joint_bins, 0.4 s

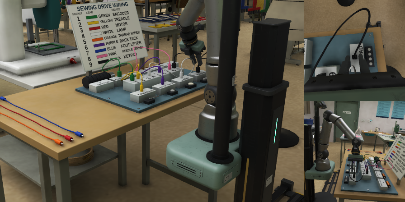R joints 10 5 -23 121 -34 42 80, 365 -311 95, 1 -49 -87, -100 -1 -1, 24. Torso joints 343. Base. Camera -645 1133 539, 63 -70 -34, -74 -67 1

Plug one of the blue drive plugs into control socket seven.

133 107 128 92 174 175 47 64 128 128 128 128
